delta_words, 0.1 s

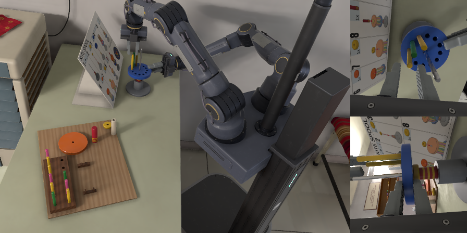R 19 991 1353, -87 0 -50, 0 100 0, 14. L -68 884 1322, 0 100 0, 100 0 5, 24. Base. Camera 1100, 10 69 72, 99 -14 0

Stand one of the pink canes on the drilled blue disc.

R right 0 tipaway 0 close 14 L left 16 up 18 near 31 ccw 4 B500500500
